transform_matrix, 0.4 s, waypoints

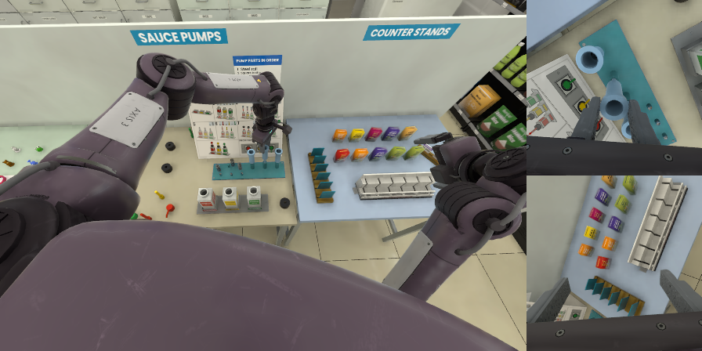R 494 -290 1191, 64 0 -77, -58 -65 -49, 110. L 600 169 948, 0 0 -100, -97 24 0, 33. Base. Camera 121 20 1581, 47 16 -87, 31 -95 0
right matrix: 0.501 -0.579 0.643 0.494 -0.757 -0.653 0.001 -0.290 0.419 -0.488 -0.766 1.191; gripper: 0.110
left matrix: -0.244 -0.970 0.004 0.600 -0.970 0.244 -0.001 0.169 0.000 -0.004 -1.000 0.948; gripper: 0.033
base: 0.000 0.000 0.000

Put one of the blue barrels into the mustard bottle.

right matrix: 0.501 -0.580 0.642 0.494 -0.757 -0.653 0.001 -0.290 0.419 -0.487 -0.766 1.191
left matrix: -0.247 -0.969 0.000 0.548 -0.969 0.247 0.000 0.187 0.000 0.000 -1.000 1.012; gripper: 0.028
